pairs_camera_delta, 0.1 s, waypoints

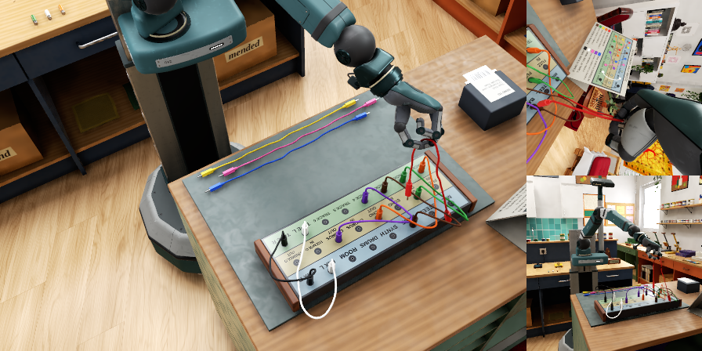R 302 -46 1043, 11 99 11, 99 -11 -1, 0, tips 17 42 107, 19 50 108, 6 45 62. Base. Camera 1147, -7 -58 -81

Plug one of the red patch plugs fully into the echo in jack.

position x=+0 y=-29 z=-44 rotation rx=+0.0 ry=+0.1 rz=+0.4 thumb thumb_x=+5 thumb_y=+24 thumb_z=-18 index index_x=+6 index_y=-21 index_z=-18 middle middle_x=+0 middle_y=+0 middle_z=+0 | base forward=+0 left=+0 turn_left=+0.0
